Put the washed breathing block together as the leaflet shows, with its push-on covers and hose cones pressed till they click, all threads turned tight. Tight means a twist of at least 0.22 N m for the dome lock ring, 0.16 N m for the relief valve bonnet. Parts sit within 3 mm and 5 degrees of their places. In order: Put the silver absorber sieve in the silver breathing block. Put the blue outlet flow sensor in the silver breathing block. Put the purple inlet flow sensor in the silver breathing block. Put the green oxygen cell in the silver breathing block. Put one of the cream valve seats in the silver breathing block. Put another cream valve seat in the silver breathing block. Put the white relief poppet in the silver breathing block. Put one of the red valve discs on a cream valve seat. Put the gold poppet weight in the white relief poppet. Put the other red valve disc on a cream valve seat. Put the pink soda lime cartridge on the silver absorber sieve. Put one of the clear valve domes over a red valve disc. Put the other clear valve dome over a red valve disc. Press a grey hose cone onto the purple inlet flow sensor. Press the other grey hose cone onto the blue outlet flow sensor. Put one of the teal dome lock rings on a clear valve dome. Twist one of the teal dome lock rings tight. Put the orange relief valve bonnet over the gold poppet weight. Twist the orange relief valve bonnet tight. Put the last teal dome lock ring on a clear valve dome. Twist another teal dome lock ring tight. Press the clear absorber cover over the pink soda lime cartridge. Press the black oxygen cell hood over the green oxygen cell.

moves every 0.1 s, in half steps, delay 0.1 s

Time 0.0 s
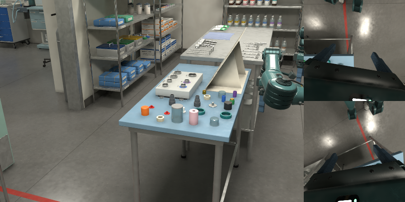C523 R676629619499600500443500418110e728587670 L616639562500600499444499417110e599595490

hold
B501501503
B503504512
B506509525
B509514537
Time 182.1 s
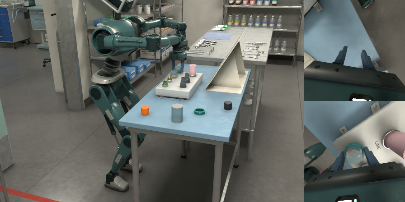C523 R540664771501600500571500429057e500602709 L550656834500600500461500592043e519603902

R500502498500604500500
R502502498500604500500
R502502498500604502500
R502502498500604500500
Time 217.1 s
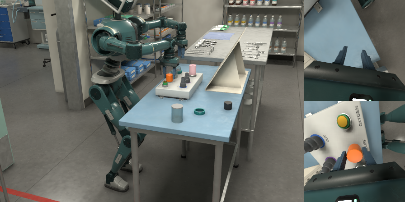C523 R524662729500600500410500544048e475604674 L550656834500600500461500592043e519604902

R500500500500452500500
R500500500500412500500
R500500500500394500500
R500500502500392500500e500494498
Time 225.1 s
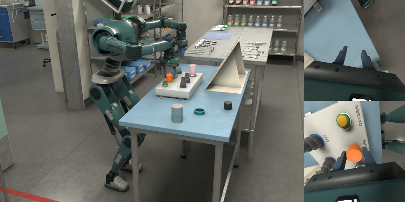C523 R524662729500600500410500544048e475605674 L550656834500600500461500592043e519604902

R500502500500492500500
R500500500500454500500
R500500500500412500500
R500500500500394500500e498496498
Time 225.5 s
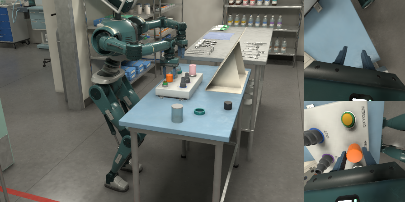C523 R524662729500600500402500521048e475605674 L550656834500600500461500592043e519604902

R500500500500392500500
R500500500500390500500
R500500500500390500500
R500500500500392500500
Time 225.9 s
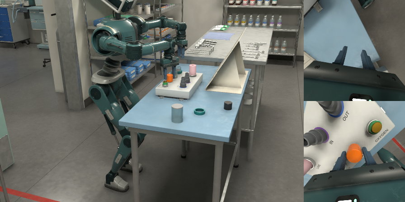C523 R524662729500600500419500442048e475604674 L550656834500600500461500592043e519603902

R500500500500392500500e498492496
R500500500500390500500
R500500500500390500500
R500500500500392500500
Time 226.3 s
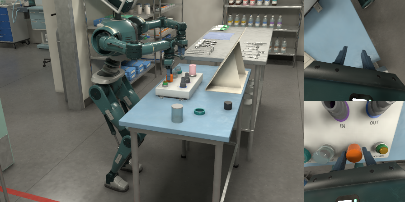C523 R524662729500600500488500401048e475603674 L550656834500600500461500592043e519604902

R500500500502392500500
R500500500502392500500
R502500500500390500500
R502500500500390498500e500494498
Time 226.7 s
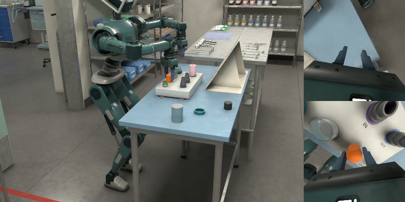C523 R523662729500600500565500424048e475604674 L550656834500600500461500592043e519604902

R500500500500392498500
R498500500500392500500
R500500500500390500500
R500500500500390500500
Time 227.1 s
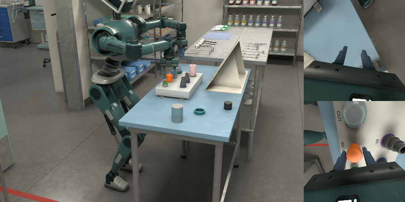C523 R523662729501600500600499496048e475603674 L550656834500600500461500592043e519604902

R500500500500392500500
R500500500500392500500
R500500500500392500500e502494500
R500500500498390500500
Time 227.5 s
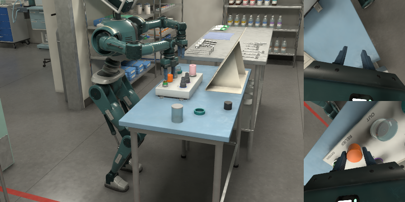C523 R524662729501600500570499571048e475604674 L550656834500600500461500592043e519604902

R500500500498390500500
R500500500500392500500
R500500500500392500500
R500500500500392500500
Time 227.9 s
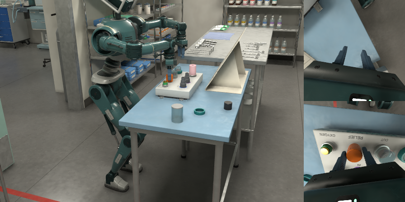C523 R524662729501600500495500600048e475603674 L550656834500600500461500592043e519603902

R500500500500398500500
R500500500500436500500
hold
hold
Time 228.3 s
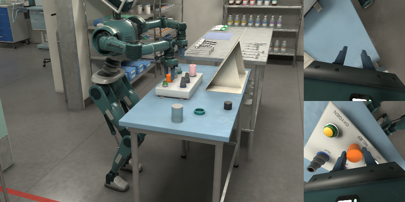C523 R524662729501600500440500580048e475604674 L550656834500600500461500592043e519603902

R500500500500500500489
hold
hold
hold
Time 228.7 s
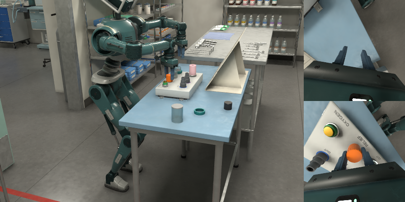C523 R523662729501600500439500579041e475604674 L550656834500600500461500592043e519603902

hold
R500500500500502500495
hold
R500500498500500500500
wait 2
R500500500500546500500e500494498
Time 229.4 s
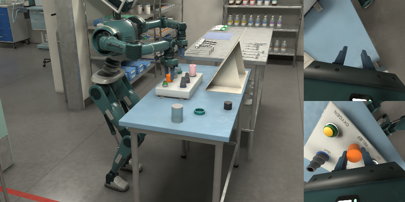C523 R523662729501600500440500580041e475604674 L550656834500600500461500592043e519603902

R500500500500592500500
R500500500500608500500
R500500498500608500500
R500500498500608500500
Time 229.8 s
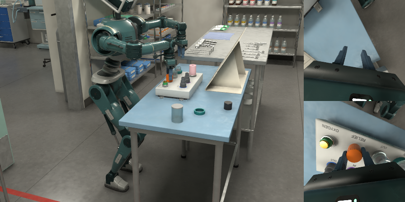C523 R523662730501600500490500600041e475603674 L550656834500600500461500592043e519603902

R500500498500610500500e502496500
R500500500500610500500
R500500500500608500500
R500500498500608500500
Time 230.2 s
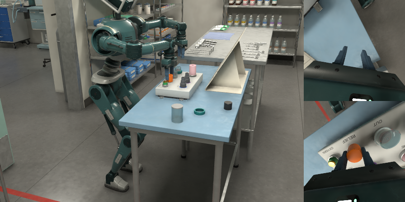C523 R523663730501600500567500574041e475603674 L550656834500600500461500592043e519604902

R500500498500604500500
R500500498500580500500e500496498
R500500498500552500500
R500500500500538500500
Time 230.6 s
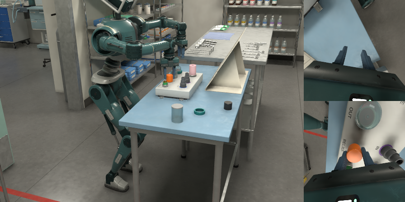C523 R523663730501600500599499511041e475604674 L550656834500600500461500592043e519604902

R500500498500536500500
R500500498500536500500
R500500498500540500500
R500500498500566500500
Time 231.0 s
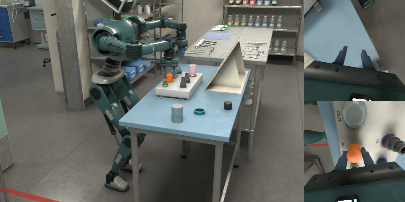C523 R523663730500600500598499482041e475604674 L550656834500600500461500592043e519604902

R500500498500594500500
R500500498500606500500e502496500
R500500498500608500500
R500500500500610500500
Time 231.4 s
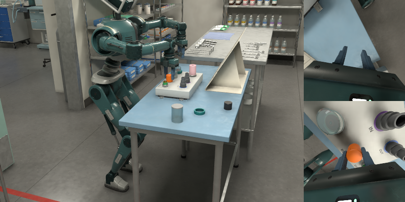C523 R523663730500600500569500427041e475604674 L550656834500600500461500592043e519604902

R500500498500610500500
R500500498500608500500
R500500498500610500500
R500500500500610500500e502494500
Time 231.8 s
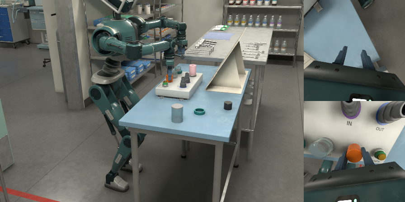C523 R523663729500600500493500400041e475604674 L550656834500600500461500592043e519604902

R500500500500608500500
R500500500500608500500
R500500498500604500500
R500500498500578500500
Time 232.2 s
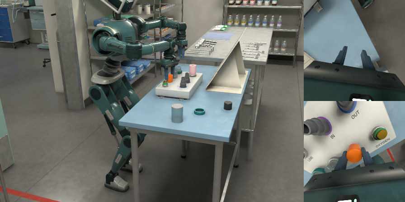C523 R523663729501600500421501438041e475604674 L550656834500600500461500592043e519604902

R500500500500552500500
R500500500500540500500
R500500500500536500500
R500500500500534500500
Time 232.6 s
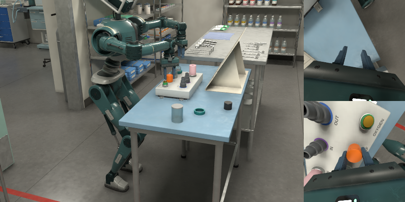C523 R523663729501600500402501481041e475605674 L550656834500600500461500592043e519604902

R500500500500540500500
R500500500500566500500
R500500500500586500510e500498500
R500500500500560500507
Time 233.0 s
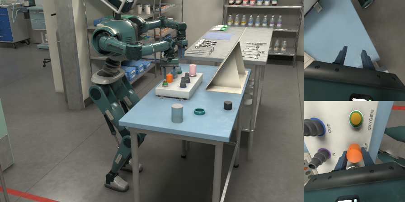C523 R523663729501600500401501517041e475605674 L550656834500600500461500592043e519604902

R500500500500522500500
hold
R500500500500492500500
R500500500500454500500
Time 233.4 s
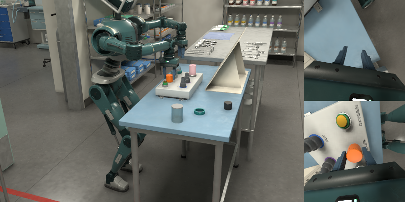C523 R524663729501600500410501543048e475605674 L550656834500600500461500592043e519604902

R500500500500412500500
R500500500500394500500
R500500500500392500500
R500500500500392500500e502490500
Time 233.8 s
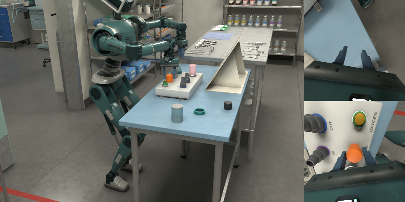C523 R524663729501600500401501490048e475605674 L550656834500600500461500592043e519604902

R500500500500392500500
R500498500500390500500
R500500500500390500500
R500502500500392498500
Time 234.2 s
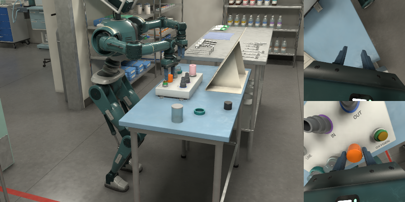C523 R523663729500600500440500420048e475604674 L550656834500600500461500592043e519604902

R500500500500392498500
R500500500500390500500
R500500500500390500500
R500500500500392500500e500492498
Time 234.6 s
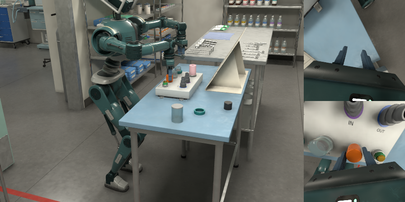C523 R523663729501600500519500402048e475604674 L550656834500600500461500592043e519604902

R500500500500392500500
R502500500500390500500
R500500500500390500500
R500500500500392500500
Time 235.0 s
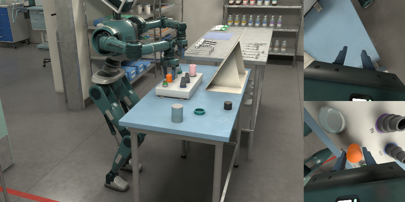C523 R524663729501600500585500448048e475604674 L550656834500600500461500592043e519604902

R500500500500392500500
R500500500500390500500
R500500500500390500500
R500500500500392500500e500494498
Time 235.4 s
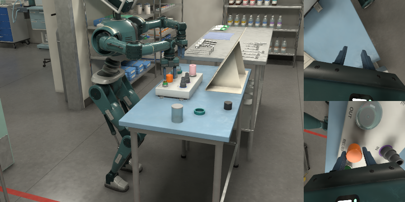C523 R524663729500600500596500528048e475604674 L550656834500600500461500592043e519604902

R500500500500392500500
R500500500500392500500
R500500500500390500500
R500500498500390500500
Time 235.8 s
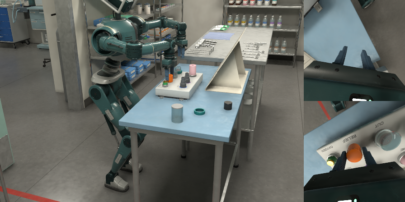C523 R524663730501600500545500589048e475604674 L550656834500600500461500592043e519604902

R500500500500392500500
R500500500500392500500e500496498
R500500500500398500500
R500500500500436500500
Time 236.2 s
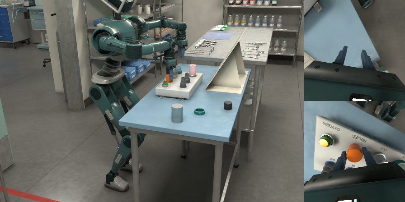C523 R524663729501600500464500593048e475604674 L550656834500600500461500592043e519604902

hold
hold
R500500500500500500489
hold
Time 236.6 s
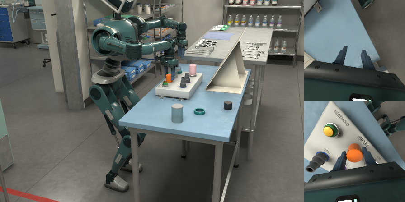C523 R524663729500600500439500579048e475603674 L550656834500600500461500592043e519604902

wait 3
R500500498500500500495
hold
hold
R500500498500544500500
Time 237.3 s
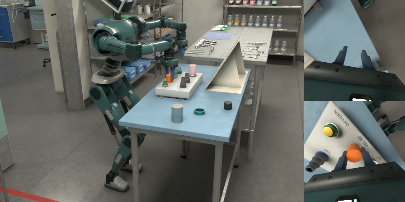C523 R524663730500600500439500579041e475603674 L550656834500600500461500592043e519604902

R500500498500586500500
R500500498500602500500e500498498
R500500498500604500500
R500500498500602500500
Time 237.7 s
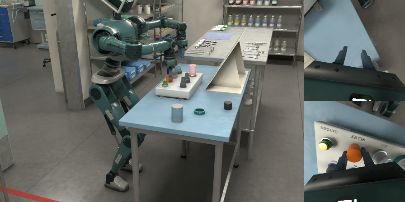C523 R524663730501600500495500600041e475604674 L550656834500600500461500592043e519604902

R500500498500602500500
R500500500500604500500e502496500
R500500500500604500500
R500500500500602500500
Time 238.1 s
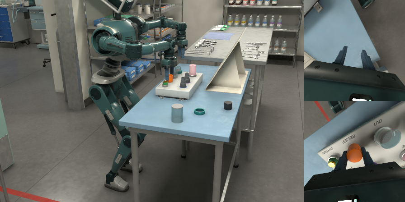C523 R524663729501600500567499574041e475604674 L550656834500600500461500592043e519604902

R500500500500600500500
R500500500500602500500
R500500500500602500500
R500500500500602500500e502496500
